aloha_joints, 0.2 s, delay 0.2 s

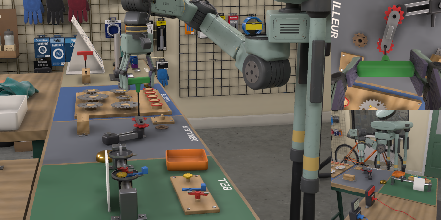R joints 54 113 -69 115 -60 97 -54, 609 74 150, 1 0 -100, 85 52 1, 73. Torso joints 610. Base. Camera 309 1680 452, 13 -96 -23, -99 -13 -1
[0.938, 1.972, -1.205, 2.011, -1.053, 1.699, -0.938, 0.61, 0.610, 0.000, 0.000, 0.000]

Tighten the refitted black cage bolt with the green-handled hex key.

[0.946, 1.989, -1.217, 2.012, -1.043, 1.688, 0.038, 0.53, 0.610, 0.000, 0.000, 0.000]
